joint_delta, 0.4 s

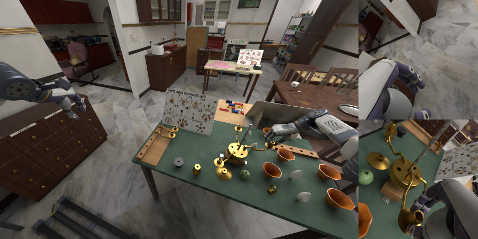R joints 75 54 -86 30 133 -88 -103, 565 -521 946, -2 7 -100, 29 96 6, 16, tips 15 30 124, 23 62 126, 6 60 125, -10 43 56, -22 42 51. L joints 113 81 -96 110 72 -72 42, 538 421 1178, 9 1 -100, -98 -18 -9, 34, tips 15 -22 124, 24 -71 125, 7 -71 126, -10 -40 66, -21 -39 59. Torso joints 755. Base. Head 0 40. Camera 135 0 1477, 77 0 -64, 0 -100 0

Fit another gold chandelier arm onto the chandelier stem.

R499496503489499499499485t502515496i498489497m500495498r500500500l500500500 L500500500500500500500499t500500500i500500500m500500500r500500500l500500500 B500500500
